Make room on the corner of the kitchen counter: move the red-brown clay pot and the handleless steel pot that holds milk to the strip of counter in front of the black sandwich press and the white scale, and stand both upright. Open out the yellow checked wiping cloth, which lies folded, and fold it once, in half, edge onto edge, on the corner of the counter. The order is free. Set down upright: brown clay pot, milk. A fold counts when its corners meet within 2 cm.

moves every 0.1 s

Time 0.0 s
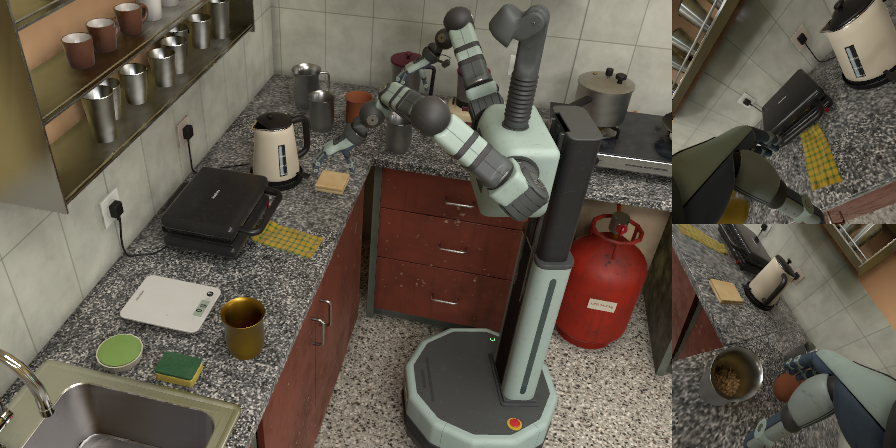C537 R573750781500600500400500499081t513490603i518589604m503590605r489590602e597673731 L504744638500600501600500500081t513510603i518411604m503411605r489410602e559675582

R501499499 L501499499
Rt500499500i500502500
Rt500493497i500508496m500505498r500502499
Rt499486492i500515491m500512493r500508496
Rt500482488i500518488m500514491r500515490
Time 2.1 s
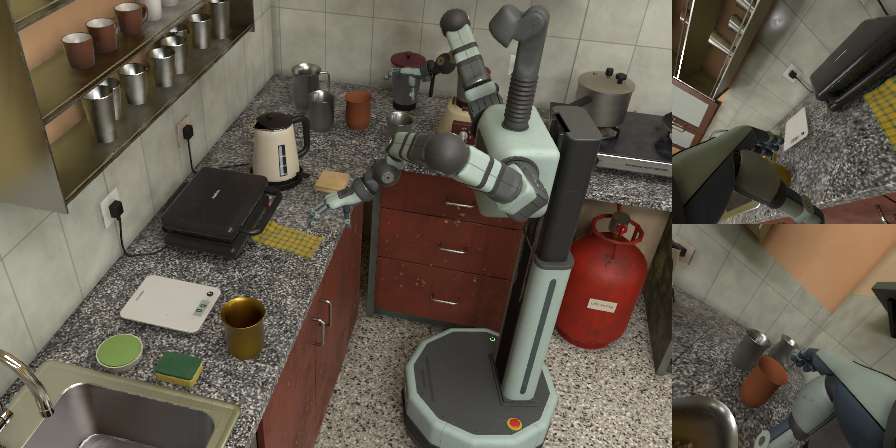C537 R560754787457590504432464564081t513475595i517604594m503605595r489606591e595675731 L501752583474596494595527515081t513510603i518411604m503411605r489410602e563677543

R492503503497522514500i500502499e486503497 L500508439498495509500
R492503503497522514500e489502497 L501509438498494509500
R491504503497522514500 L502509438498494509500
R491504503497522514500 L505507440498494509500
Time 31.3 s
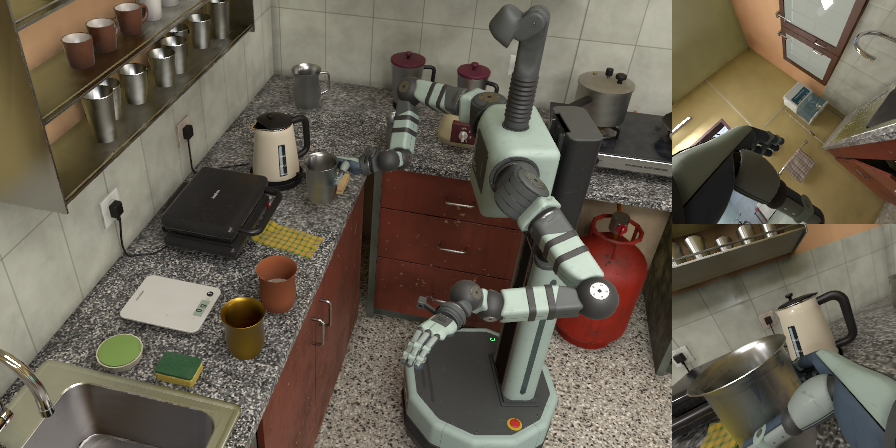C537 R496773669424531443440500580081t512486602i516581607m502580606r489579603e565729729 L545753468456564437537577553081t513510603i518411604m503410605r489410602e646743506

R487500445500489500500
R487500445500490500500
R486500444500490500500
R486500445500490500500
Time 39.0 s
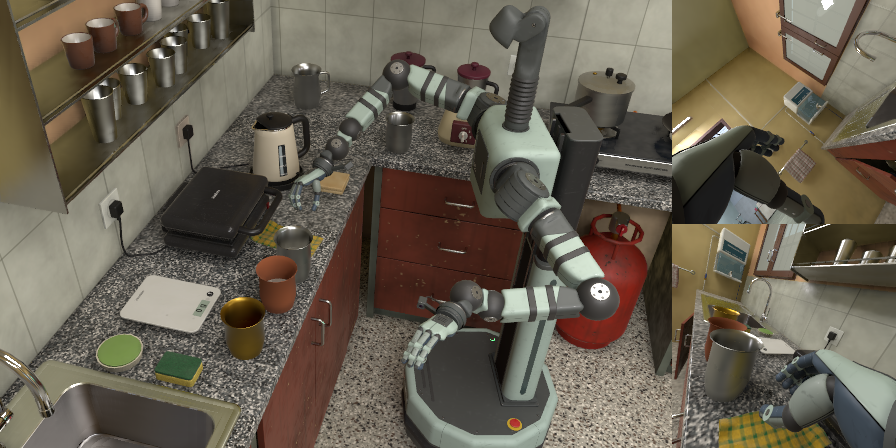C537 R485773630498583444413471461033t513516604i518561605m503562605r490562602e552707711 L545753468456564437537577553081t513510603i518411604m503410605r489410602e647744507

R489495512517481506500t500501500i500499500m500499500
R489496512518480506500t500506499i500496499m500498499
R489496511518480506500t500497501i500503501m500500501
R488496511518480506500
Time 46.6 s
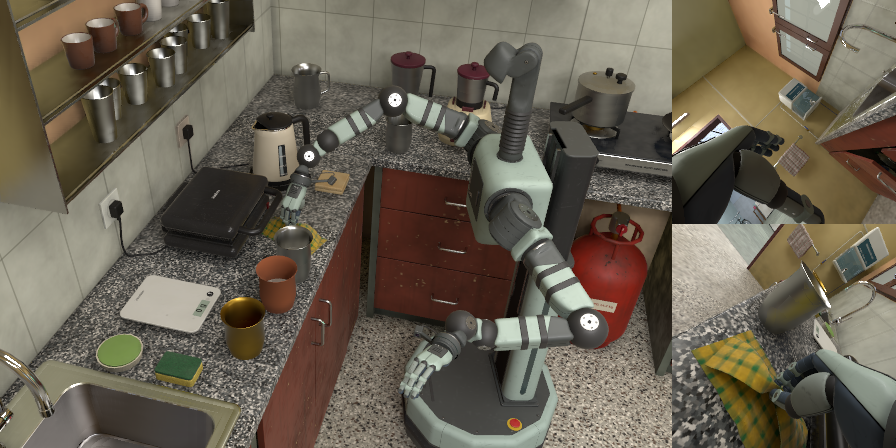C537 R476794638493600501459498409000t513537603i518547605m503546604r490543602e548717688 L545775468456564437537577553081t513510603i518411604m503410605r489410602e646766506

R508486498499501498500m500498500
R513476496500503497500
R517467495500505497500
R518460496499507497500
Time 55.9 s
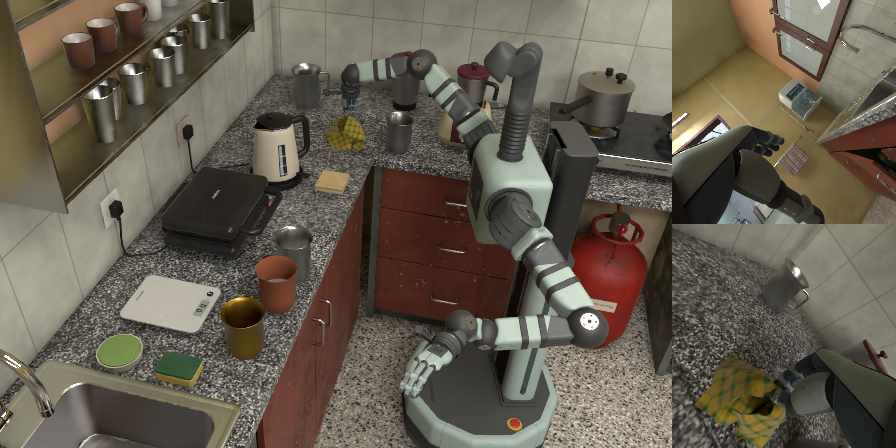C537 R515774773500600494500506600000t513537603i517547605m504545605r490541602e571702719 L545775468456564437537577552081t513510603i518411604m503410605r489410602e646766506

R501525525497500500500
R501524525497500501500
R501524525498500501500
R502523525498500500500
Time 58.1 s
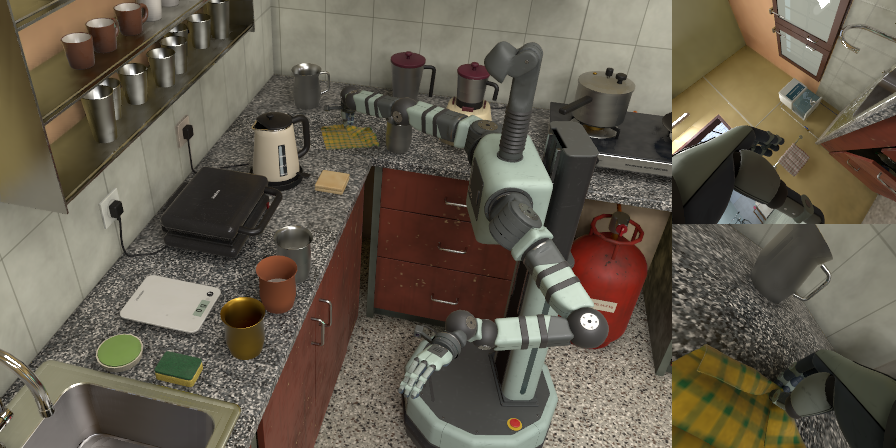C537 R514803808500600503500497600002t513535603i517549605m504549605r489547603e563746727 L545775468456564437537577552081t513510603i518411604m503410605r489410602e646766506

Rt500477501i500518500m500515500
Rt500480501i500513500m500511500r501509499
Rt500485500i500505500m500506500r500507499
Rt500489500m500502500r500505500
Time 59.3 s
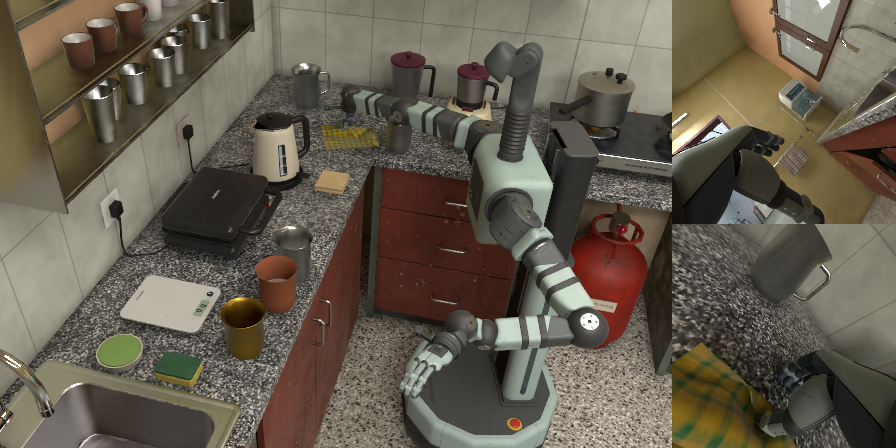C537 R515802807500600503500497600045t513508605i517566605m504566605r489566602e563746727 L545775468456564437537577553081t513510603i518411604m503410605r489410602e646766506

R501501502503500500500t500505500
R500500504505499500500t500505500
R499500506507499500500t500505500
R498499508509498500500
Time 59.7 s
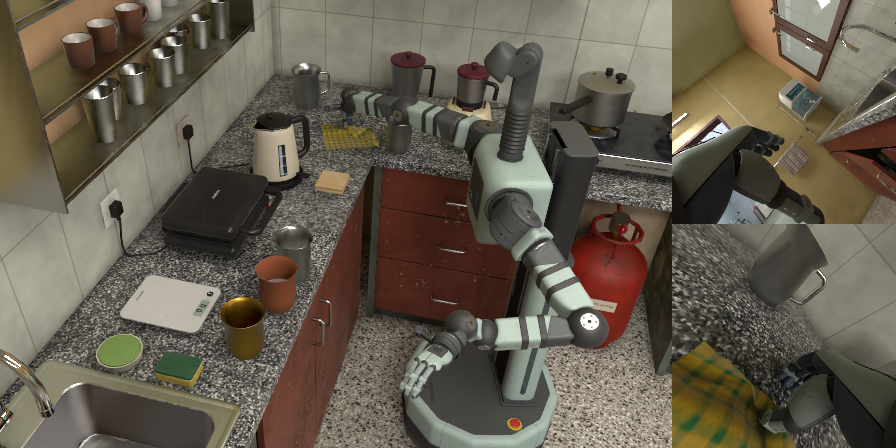C537 R514802809500600509499491600041t512512605i517566605m504566605r489566602e562745727 L545775468456564437537577552081t513510603i518411604m503410605r489410602e646766506

R499499509509498500500t500504500
R499499509510498500500
R499498509510498501500t501501500
R498497509510497501500
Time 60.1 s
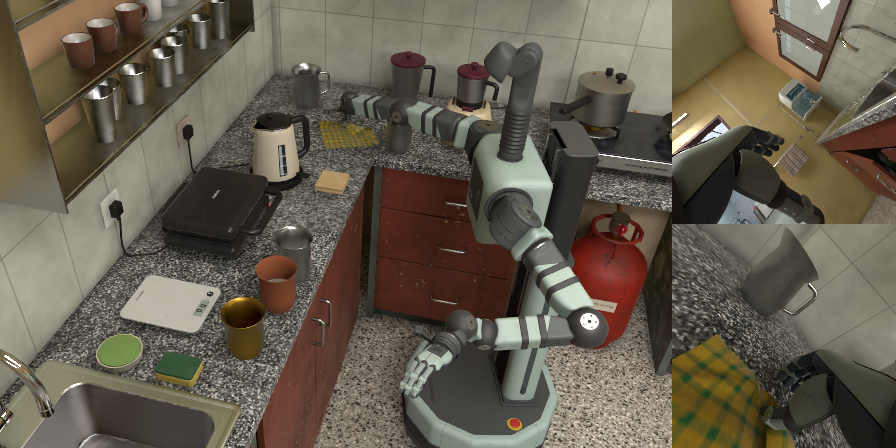C537 R513801813499597523496477597038t512516605i517566605m504566605r489566602e562745727 L545775468456564437537577552081t513510603i518411604m503410605r489410602e646766506

R499494508509498500500t501499500
R500490504506499500500t500498500
R502484495502502501500
R505481485497506501500t500498500
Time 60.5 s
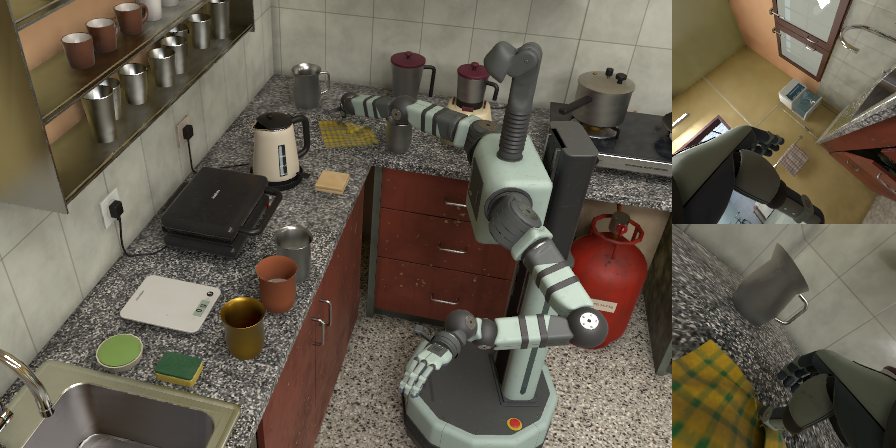C537 R513797815498595531496469595039t513514605i517566605m504566605r489566602e561742726 L545775469456564437537577552081t513510603i518411604m503410605r489410602e646766506

R507484476494511501500
R509490471492514501500
R509494469491515501500
R510494468490515502500
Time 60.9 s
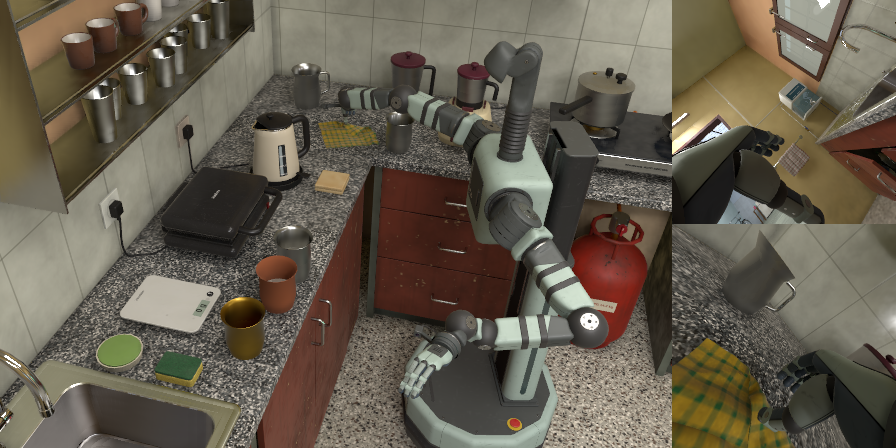C537 R516792803501598521514479597040t513513605i517566605m504566605r489566602e559732723 L545775468456564437537577552081t513510603i518411604m503410605r489410602e646766506

R511494469490515502500
R510494470491514501500
R508496475493512501500
R506497482494509501500
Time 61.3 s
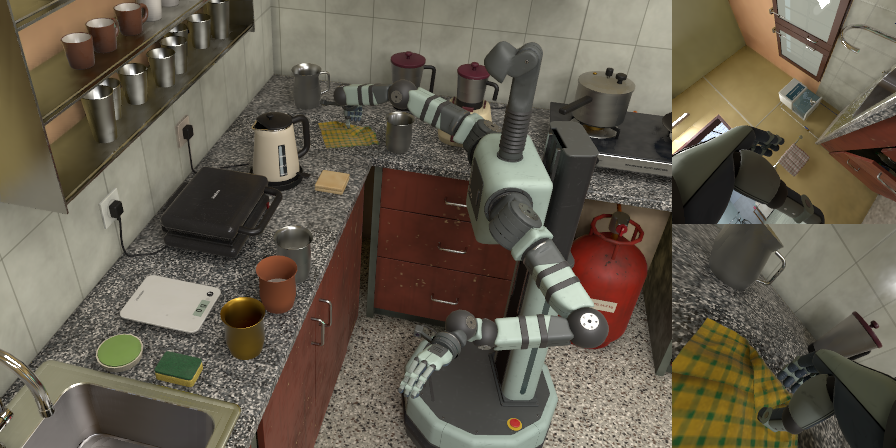C537 R519790791501600508534492594040t513513605i517566605m504566605r489566602e558727720 L545775468456564437537577552081t513510603i518411604m503410605r489410602e646766506

R504498491
hold
R502500500
hold
hold
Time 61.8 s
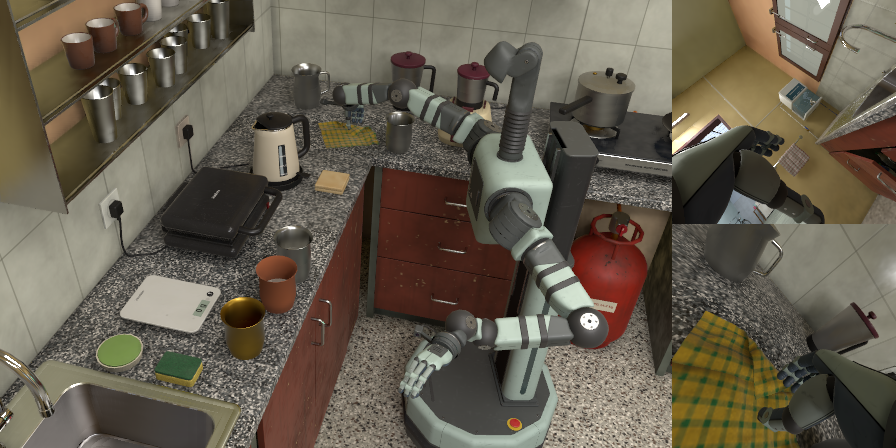C537 R520790788502600505537495593040t513513605i517566605m504566605r489566602e558726719 L545775468456564437537577552081t513510603i518411604m503410605r489410602e646766506

R500505496500501500500t500502500i500498500m500498500r500498500
R498513492t500505500i500495500m500495500r500494500
R497521489t500509500i500492500m500492500r500491500
R497525489500501500500t500511500i500490500m500490500r500490500
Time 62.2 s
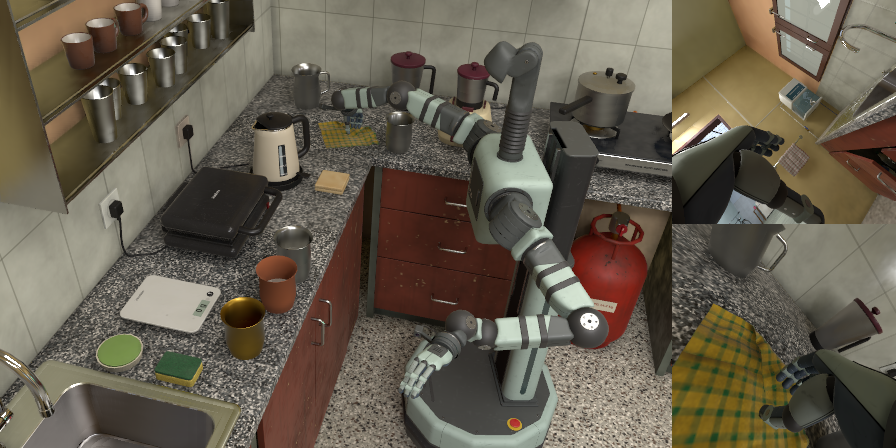C537 R519795785502600505538495592031t513517605i517561605m504561605r489561602e557728719 L545775468456564437537577552081t513510603i518411604m503410605r489410602e646766506

R498521493t500504500i500497500m500499500r500495500
R500514497t501517495i500490497m500495498r500496500
R501508499500500500500t500501500i500497500m500497500
Rt500501500i500499500m500499500
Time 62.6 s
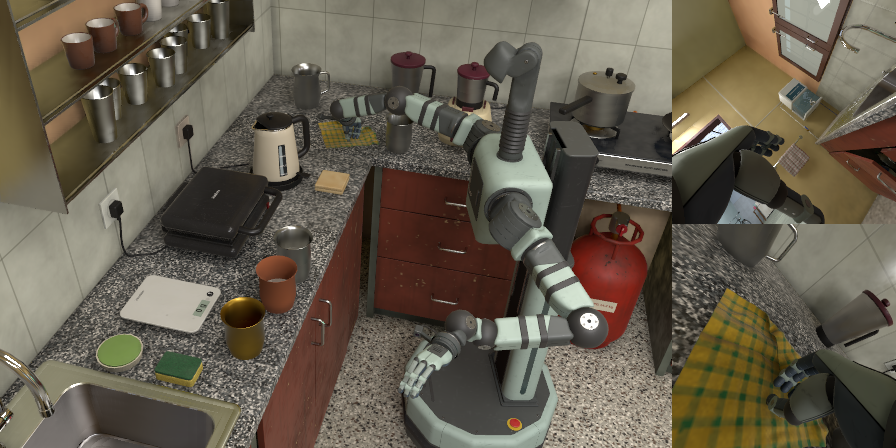C537 R518802783502600504539495592010t513530603i517551604m504555604r489554602e556732718 L545775468456564437537577552081t513510603i518411604m503410605r489410602e646766506

R501501500t501513495i500493498m500496499r500497500
Rt500497501i500500501m500499500r500499500
R501500500t500502500i500498500m500499500r500498500
Rt501511496i500493498m500496499r500496500
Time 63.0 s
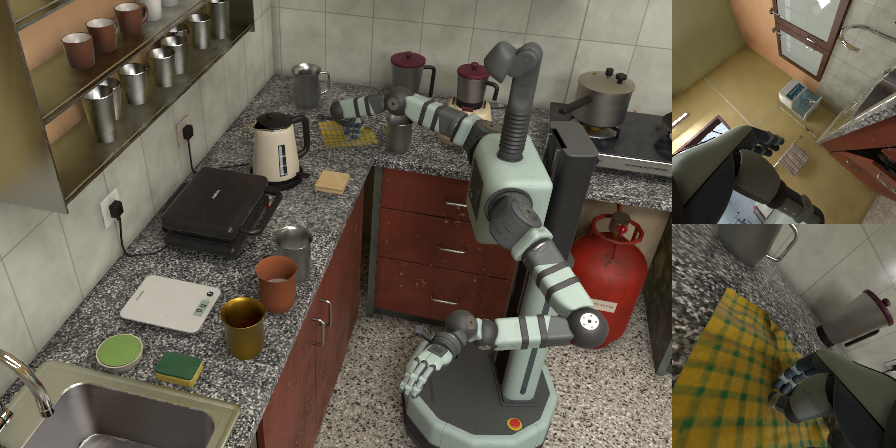C537 R518803783502600505539495592007t513532603i517549605m504553604r489552602e556732718 L545775468456564437537577552081t513510603i518411604m503410605r489410602e646766506

Rt502521491i499488495m500493498r500495500
Rt502515493i499491496
Rt499486504i500506502m500503502r500504500
R502499501t500481505i501509502m500509502r500508500
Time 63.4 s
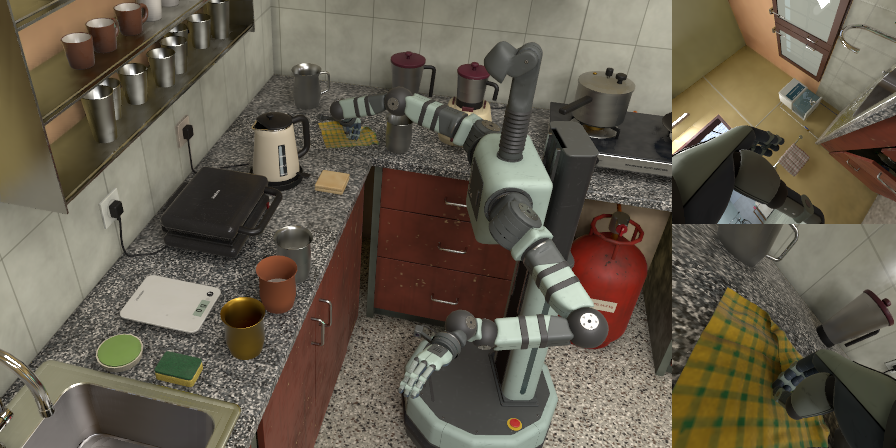C537 R518803783502600504539495592000t513539600i517547604m504548603r489549603e556732718 L545775468456564437537577552081t513510603i518411604m503410605r489410602e646766506

R502499502t500480504i501512502m500512502r500511500
R502500503t500483502i501516501m500512501r500512500
R502501503t500482500i500513500m500511500r500510500
R502501503t500479500i500511500m500511500r500511500
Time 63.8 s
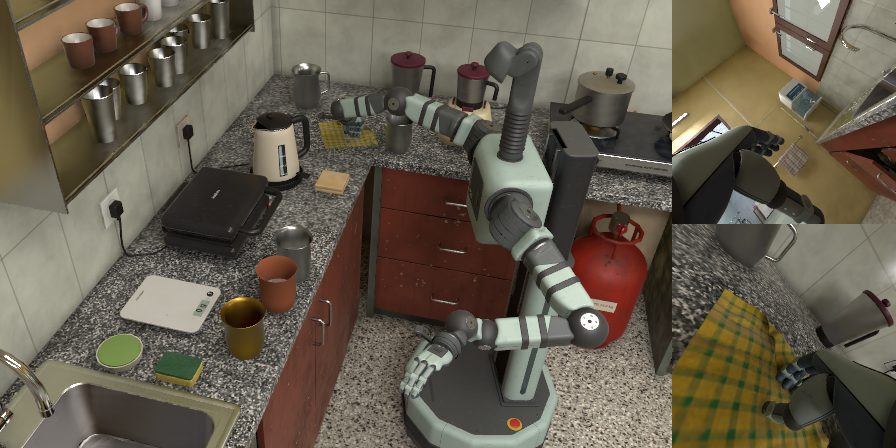C537 R519802785502600505539495592033t512518604i518564606m504563605r489563603e556732718 L545775468456564437537577552081t513510603i518411604m503410605r489410602e646766506

R503502503t501477499i500509500m500511500r500511500
R503502503t501478498i500510500m500511500r500512499
R503502503t501479496i500511500m500511500r500512499
R502501503t501482496i500511500m500511500r500511500
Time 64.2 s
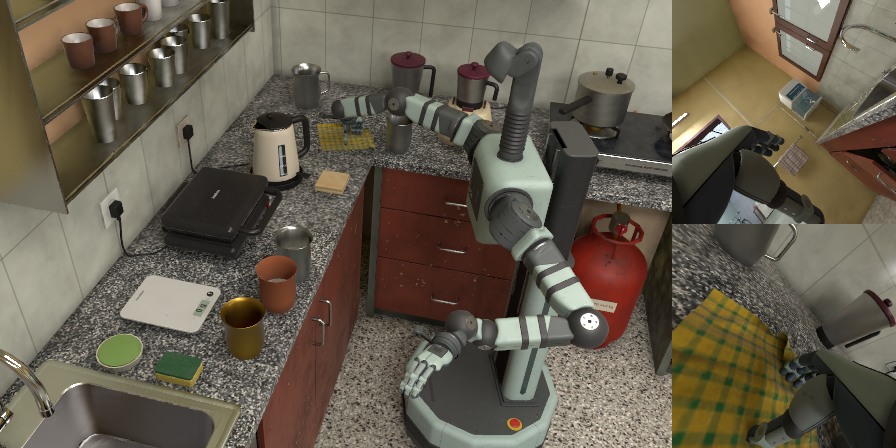C537 R519803786502600504539495592073t513492603i518577606m503577606r489577602e556733719 L545775468456564437537577552081t513510603i518411604m503410605r489410602e646766506

R502500503t501486495i500508499m500511499r500509500
R503499503t501490495i500508498m500510499r500509500
R503499503t499500500m500507500
R502499503t499508504m500503500
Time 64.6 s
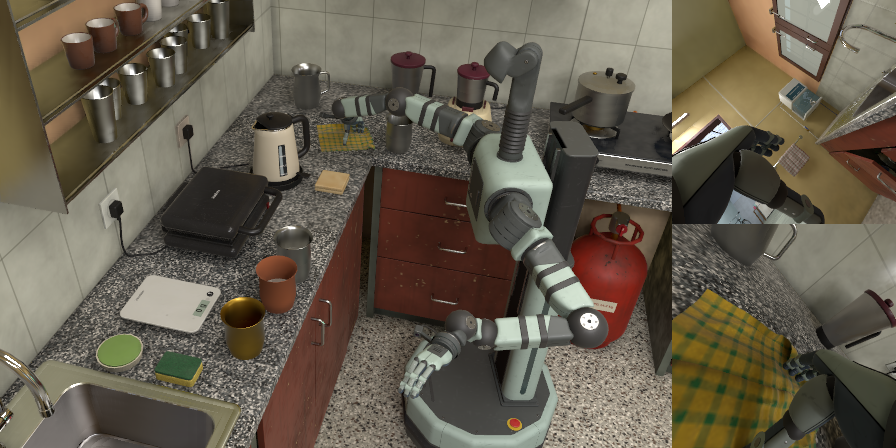C537 R520803787502600504539495592081t514478598i518588604m503589605r489589602e557733719 L545775468456564437537577552081t513510603i518411604m503410605r489410602e646766506

R502499503t500510505
R502499503t500508503
R503500503
R503500503t499503501
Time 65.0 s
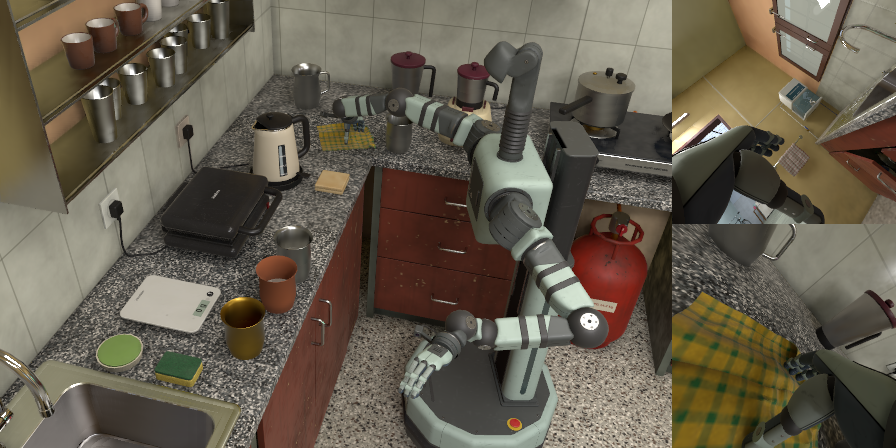C537 R520803788502600504539495592081t513488603i518589604m503590605r489590602e557734720 L545775468456564437537577552081t513510603i518411604m503410605r489410602e646766506

R503500503t499503501
R502500503
R502500503
R502500503
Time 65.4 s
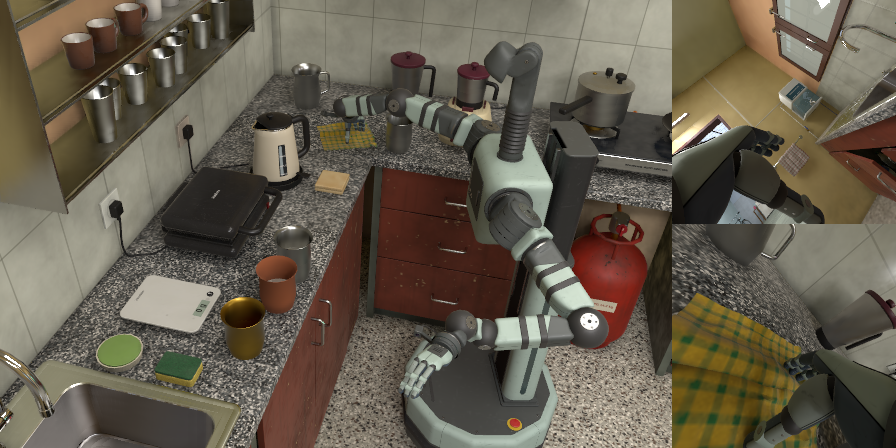C537 R521802790502600504539495592081t512489603i518589604m503590605r489590602e557735720 L545775468456564437537577552081t513510603i518411604m503410605r489410602e646766506

R503500504t500502501
R503500504
R503500503
R502500503
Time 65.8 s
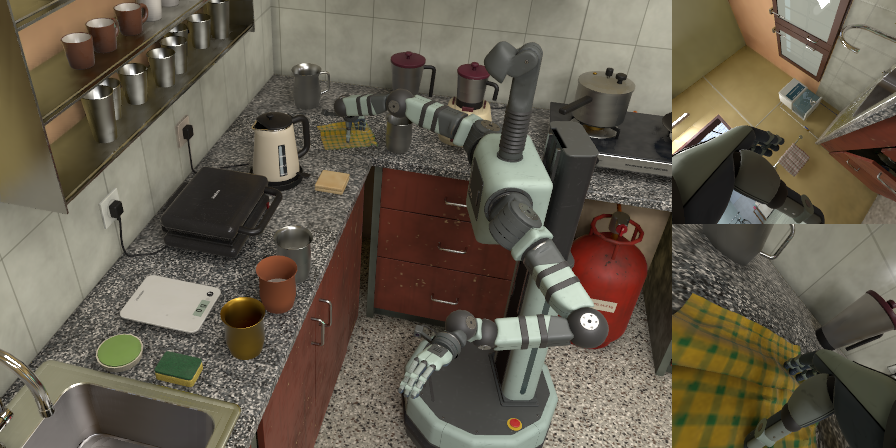C537 R522802791502600504539495592081t512489603i518589604m503590605r489590602e557735721 L545775468456564437537577552081t513510603i518411604m503410605r489410602e646766506

R502500503
hold
hold
hold
R501496500t501505501i500493501m500497500r500497500
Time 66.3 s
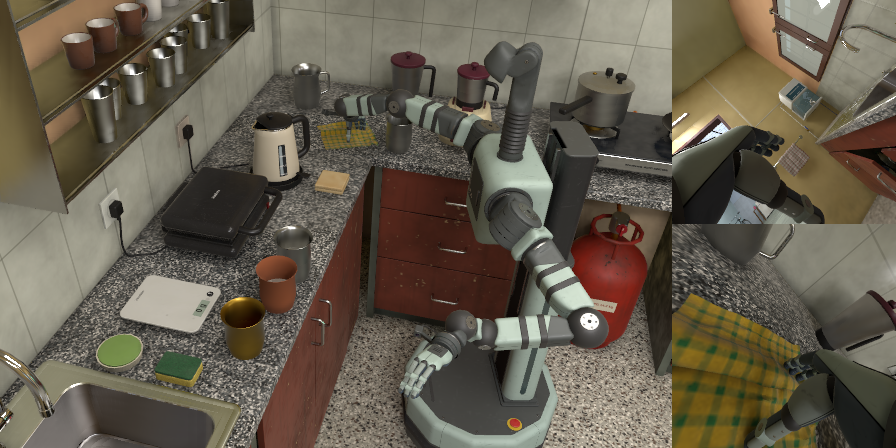C537 R522802792502600504539495592081t512490603i518589604m503590605r489590602e557736721 L545775468456564437537577552081t513510603i518411604m503410605r489410602e646766506

R501491499500499500500t500508501i500490501m500493500r500494500
R501486496500495500500t500510501i500488501m500490500r500491500
R501483493499491500500t500510500i500490500m500489500r500490500
R500484489499486500500t500507500i500495500m500489500r500490500e519468512
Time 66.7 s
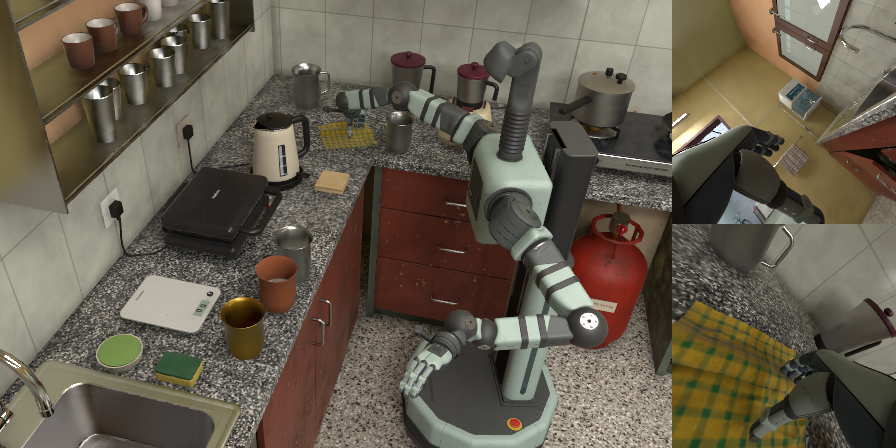C537 R522797791502600504533496594065t512500606i518576605m503579605r489580602e560727722 L545775468456564437537577552081t513510603i518411604m503410605r489410602e646766506

R499488486498482500500t500504499i500495500m500495500r500495500e524468514
R499493485498480500500t500503498m500495500r500495500
R498495485498480500500t500502499r500496500
R498496485498481500500t500501500m500500501
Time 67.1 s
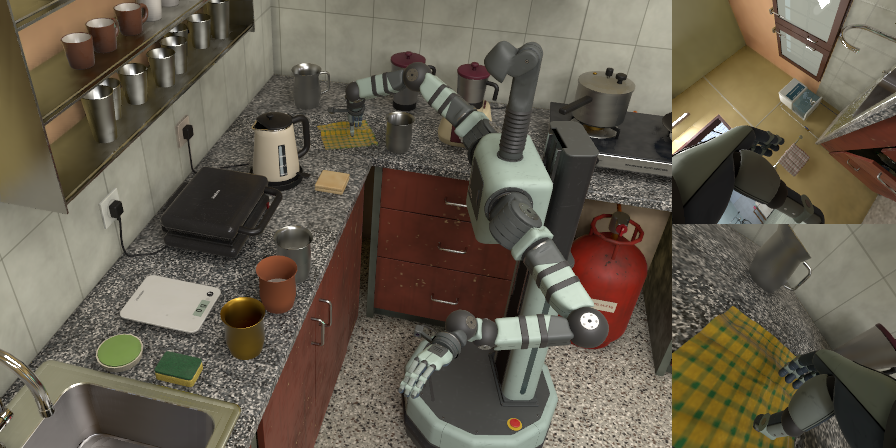C537 R521793784501600502505498600053t513506604i518571605m503572605r489573602e571715728 L545775468456564437537577552081t513510603i518411604m503410605r489410602e646766506

R499496486498482500500t501516499i499491499m500495499
R499497490498486501500t500502500i500499500m500499500
R500497493499491501500i500502500
R501499497500496500500
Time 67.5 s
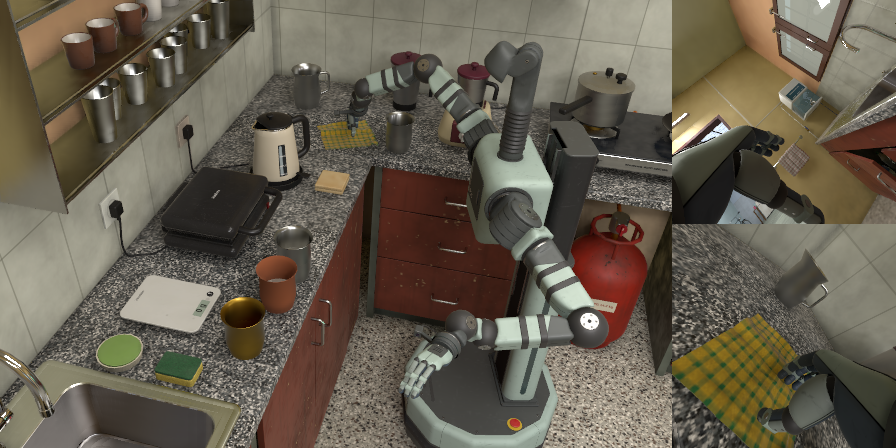C537 R520792779500600500484500599046t513511604i518569605m503570605r489571602e578710731 L545775468456564437537577552081t513510603i518411604m503410605r489410602e646766506

R500499499500499500500
hold
R501499500
R502500500
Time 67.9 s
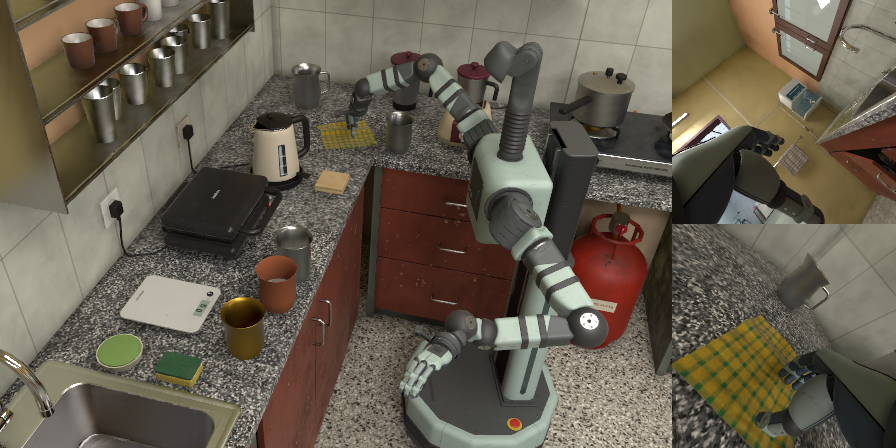C537 R520792779500600500483500599050t512508604i518570605m503571605r489571602e578710731 L545775468456564437537577552081t513510603i518411604m503410605r489410602e646766506

R501504500
R500509499
R499515498500499500500
R498520497
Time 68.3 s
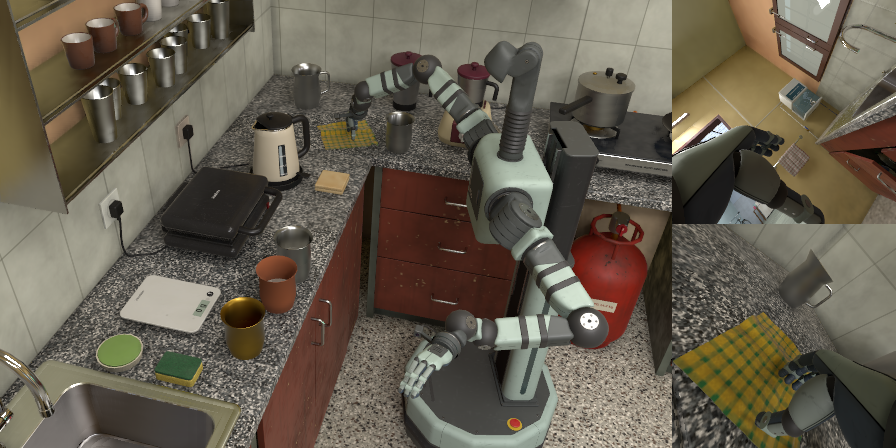C537 R519796779500600500483500598050t512508604i518570605m503571605r489571602e577712731 L545775468456564437537577552081t513510603i518411604m503410605r489410602e646766506

R499519497501499500500
R500514498
R500508499
R501503500
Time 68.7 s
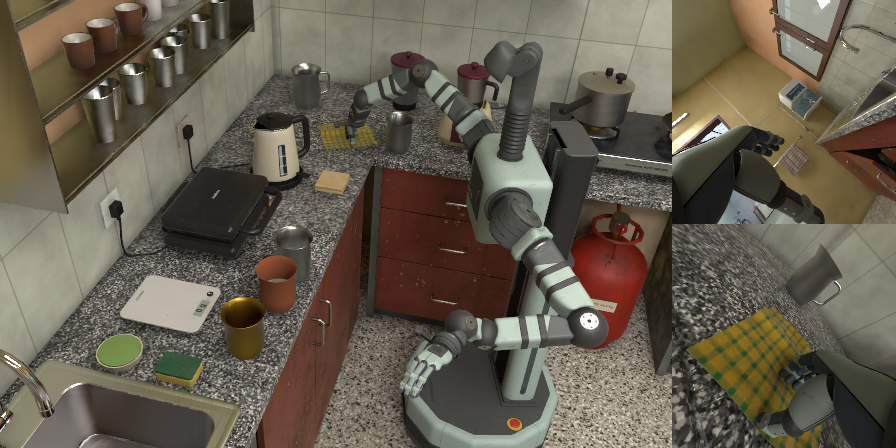C537 R519802778500600501482499598050t512508604i518570605m503571605r489571602e575715731 L545775468456564437537577552081t513510603i518411604m503410605r489410602e646765506

R501502500
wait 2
R501501500t500504500i500496500m500497500r500497500
Rt500508500i500493500m500493500r500493500
R501500500t501511500i500490500m500490500r500490500
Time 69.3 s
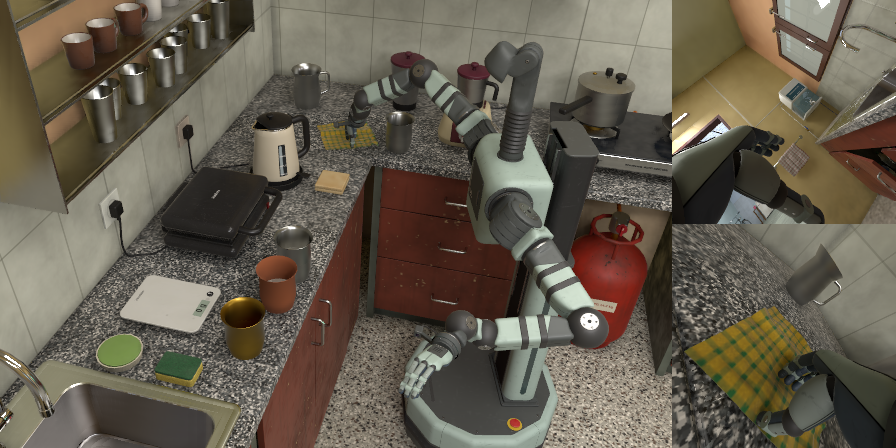C537 R519802778500600501482499598045t512511604i518567605m503568605r489568602e575715731 L545775468456564437537577553081t513510603i518411604m503410605r489410602e646766506

Rt501512500i500489500m500489500r500489500
Rt500511500i500489500m500489500r500489500
Rt500510500i500495500m500493500r500495500
Rt500502500i500495500m500495500r500495500
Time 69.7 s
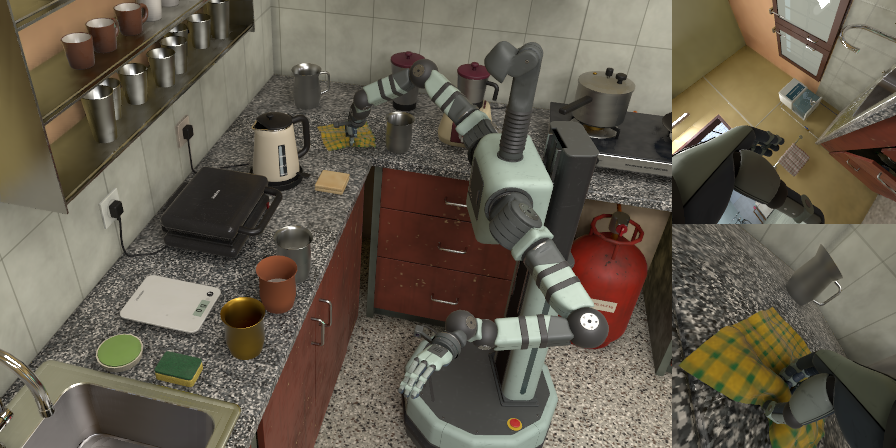C537 R519802778500600501482499598019t512523604i518555605m503555605r489556602e575715731 L545775468456564437537577552081t513510603i518411604m503410605r489410602e646766506

Rt500503500i500496500m500497500
Rt501505499i500496499r500495500
Rt503522492i499488495m500494497r500494500
Rt505534482i499480491m500489495
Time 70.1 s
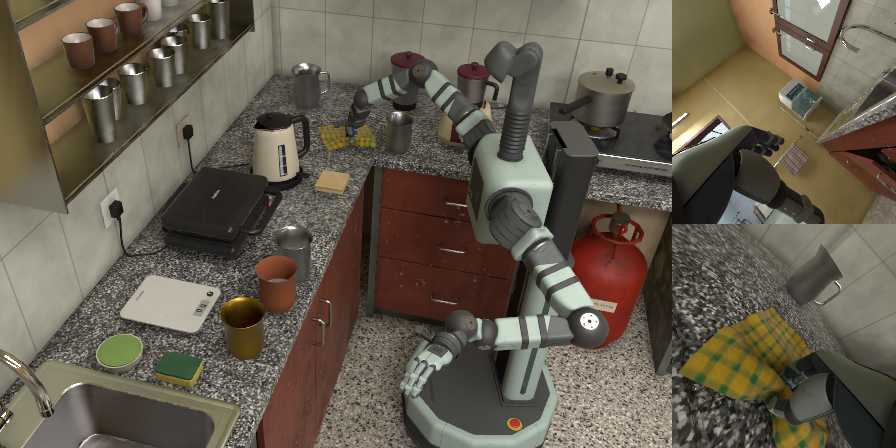C537 R519802778500600501482499598006t513532603i517549604m503551604r489550602e575715731 L545775468456564437537577552081t513510603i518411604m503410605r489410602e646766506

Rt504527485i499484493r500496500
Rt503519490i500487495m500495499
Rt503515493i501488496m501498500r500498500
Rt503512495i502489497r500498500
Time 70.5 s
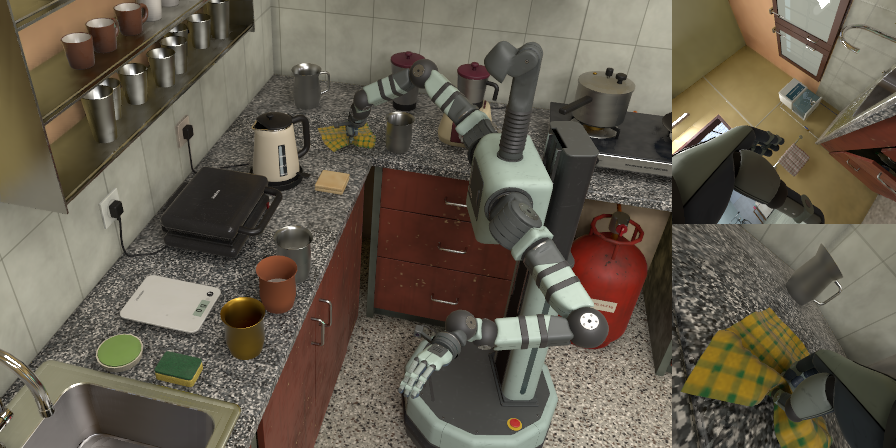C537 R519802778500600501482499598000t513538601i517548604m503546603r489547602e575715731 L545775468456564437537577552081t513510603i518411604m503410605r489410602e646766506

Rt502509497i500490497m500498500r500497500
Rt501506498i500492498
R501499500t501506498m500498500
Rt501505498r500498500
R501499500i500493498
hold
Rt501505499
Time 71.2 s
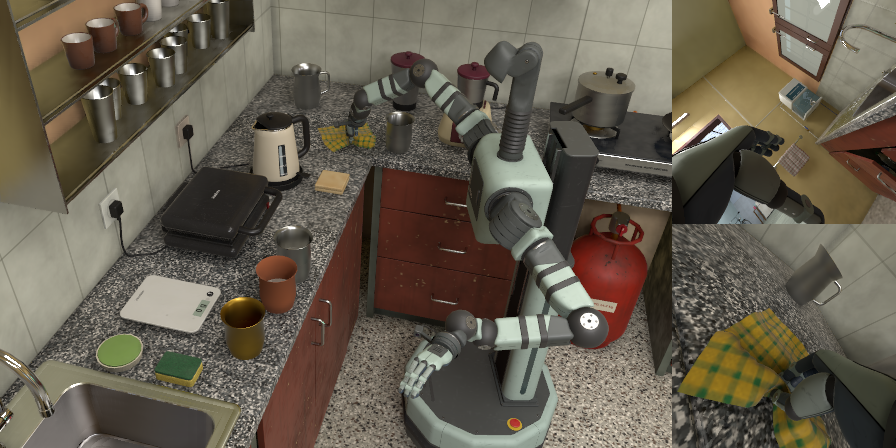C537 R519802778500600501482499598000t513536602i518547605m504546604r489542603e575714731 L545775468456564437537577552081t513510603i518411604m503410605r489410602e646766506

hold
R500498501
R500496502
R500492504499499500500m500498500r500499500
R500486506498499500500
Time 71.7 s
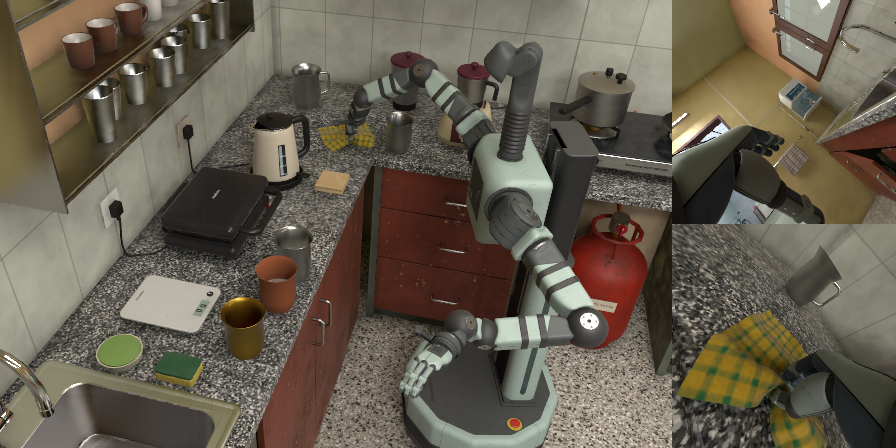C537 R518800779500600500481500598000t513537603i518547605m504546604r489542603e575714731 L545775468456564437537577552081t513510603i518411604m503410605r489410602e646766506

R500484509497499500500
R499485513496498500500t500506498
R498488517496498499500m500498499
R496492519496499499500
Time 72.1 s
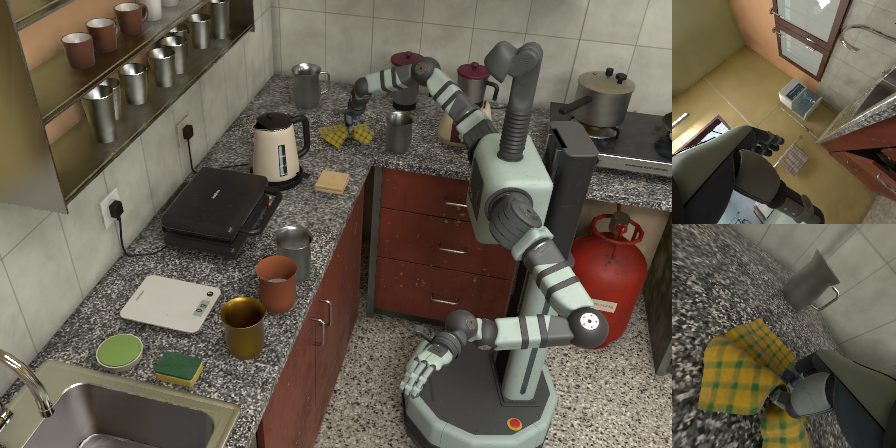C537 R518794784501600495479505598000t513537603i518547605m503545605r489541603e576713732 L545775468456564437537577552081t513510603i518411604m503410605r489410602e646766506

R496496519497499500500
R496500519498499500500
R497503519
R497504517
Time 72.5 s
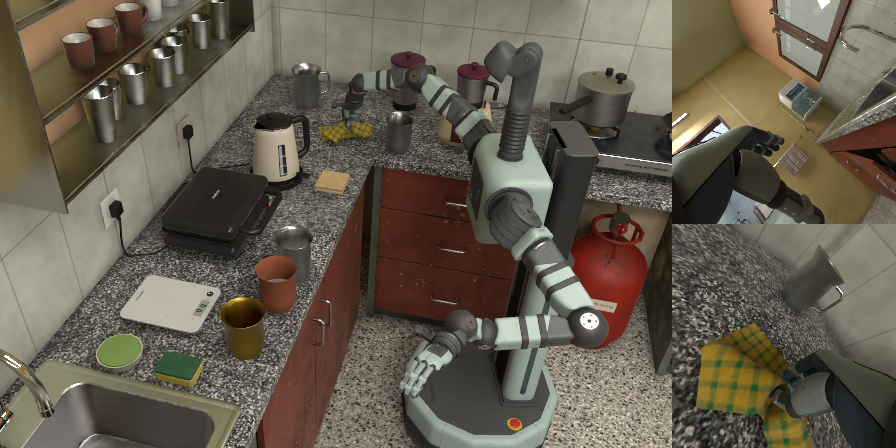C537 R516794792502600492477509597000t513537603i518547605m503545605r489541603e572719731 L545775468456564437537577552081t513510603i518411604m503410605r489410602e646766506

R498505514
R499503510
R499501506
R500500502
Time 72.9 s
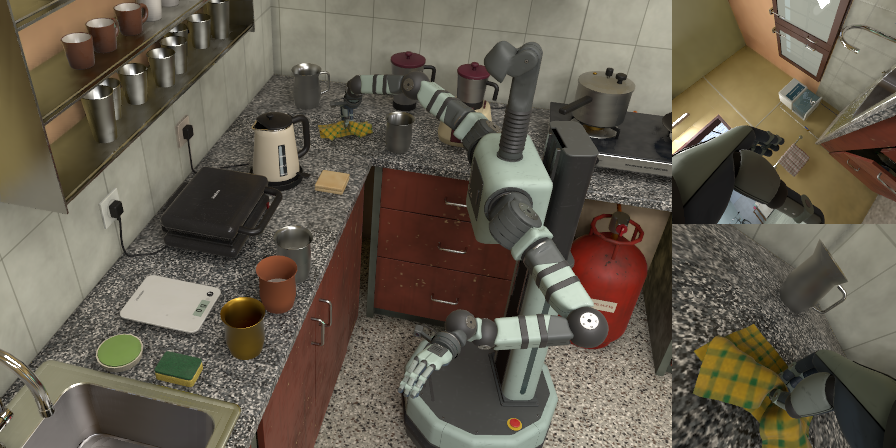C537 R514795797502600492477509597000t513537603i518547605m503545605r489541603e569725731 L545775469456564437537577552081t513510603i518411604m503410605r489410602e646766506

hold
hold
hold
hold
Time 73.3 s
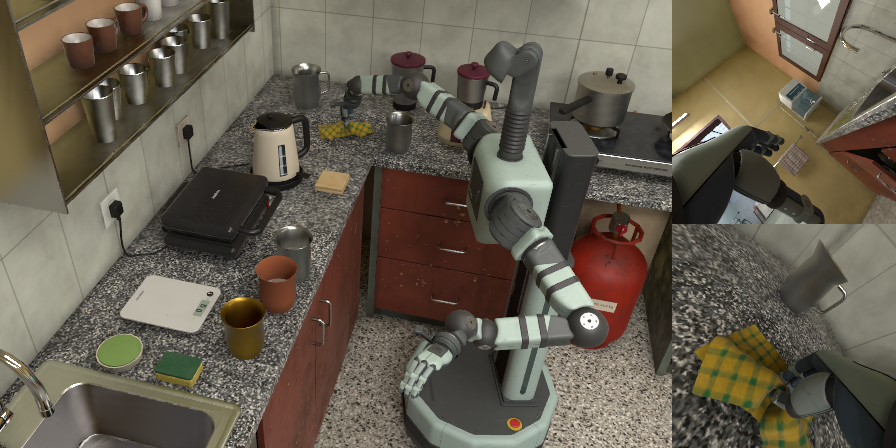C537 R514796797502600492477509597000t513537603i518547605m503545605r489541603e569725731 L545775468456564437537577552081t513510603i518411604m503410605r489410602e646766506

hold
hold
hold
hold
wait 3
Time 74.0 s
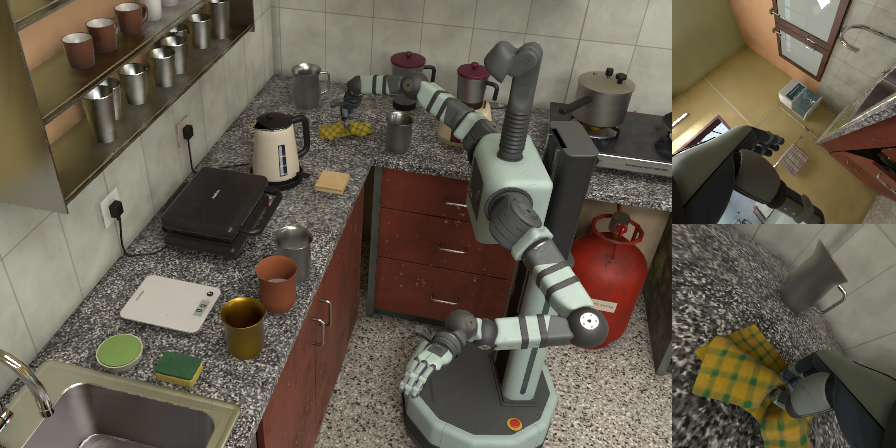C537 R514796797502600492477509597000t513537603i518547605m503545605r489541603e569725731 L545775468456564437537577552081t513510603i518411604m503410605r489410602e646766506

R501502502
R500505504
R500507506501500501500
R500508506502500501500
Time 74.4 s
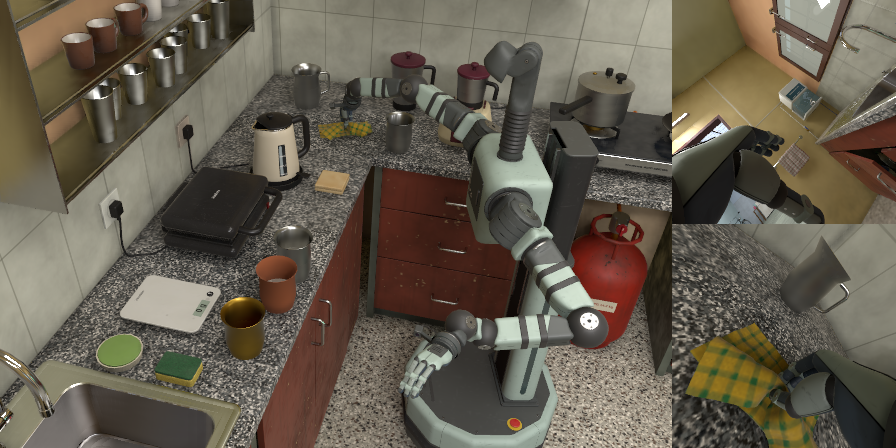C537 R514798799501600493477507597000t513537603i518547605m503545605r489541603e568728731 L545775468456564437537577552081t513510603i518411604m503410605r489410602e646766506

R500507506502501500500
R500506504502500500500
R500503502
hold
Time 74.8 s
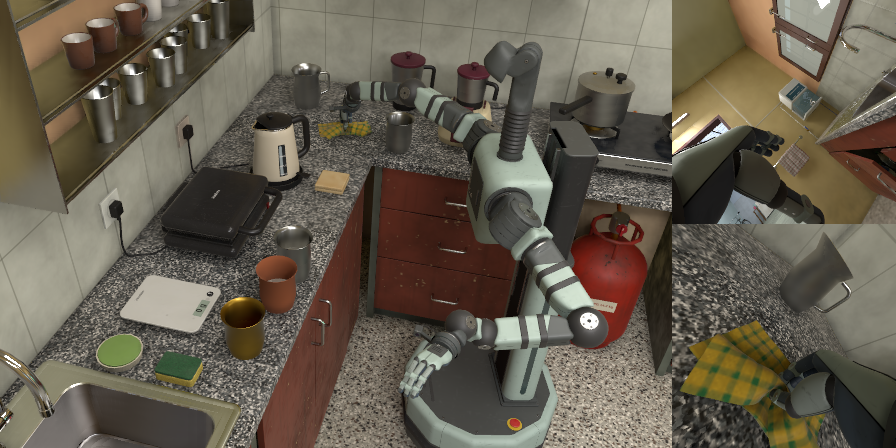C537 R514801801502600495477506597000t513537603i518547605m503545605r489541603e567731731 L545775468456564437537577552081t513510603i518411604m503410605r489410602e646766506

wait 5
R501499499
hold
hold
R501499501
R500499503t500499500i499499499m500503500r500505500
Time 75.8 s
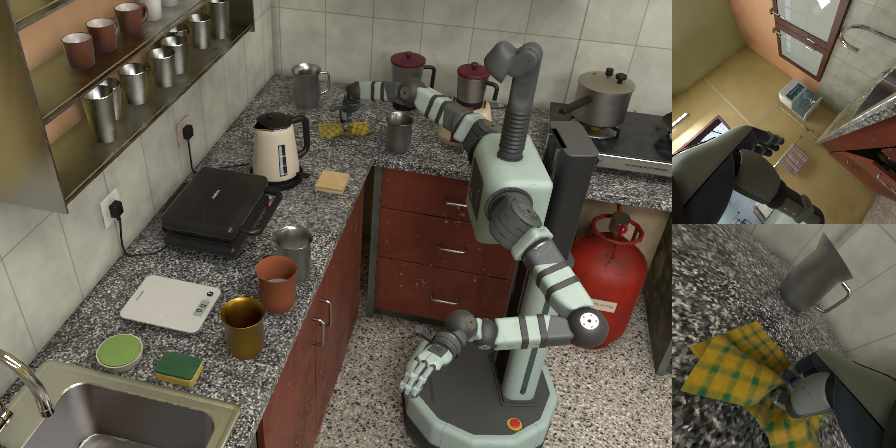C537 R514800801501600495477506597000t513537603i518547605m503545605r489541603e567731731 L545775468456564437537577552081t513510603i518411604m503410605r489410602e646766506

R500499504501500501500t500487502i500509501m500512501r500512501
R500499503t499479502i500516500m500517501r499521500
R500499503501500500500t500480501i500516500m500515500r500516500
R500499504502500500500r501509499
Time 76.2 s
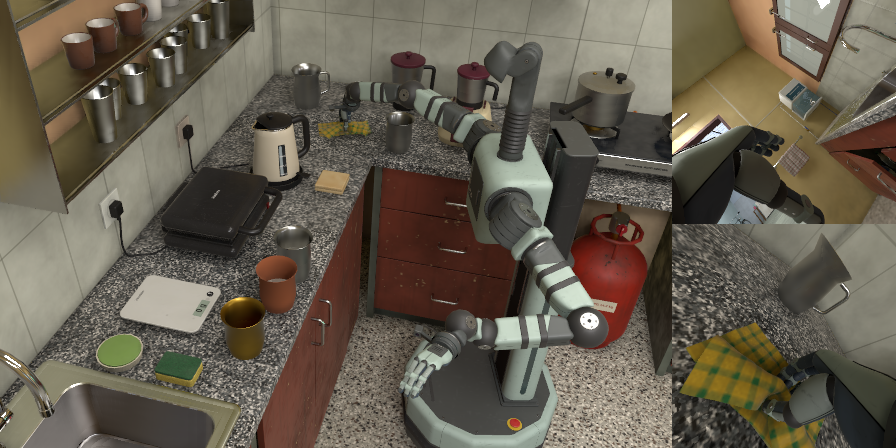C537 R513800802501600496477504597029t513519605i518561606m503561605r489560603e567733731 L545775468456564437537577552081t513510603i518411604m503410605r489410602e646766506

R500500504t500495500r501505499
R501499504
R501499503501500500500
R500499503r500501500
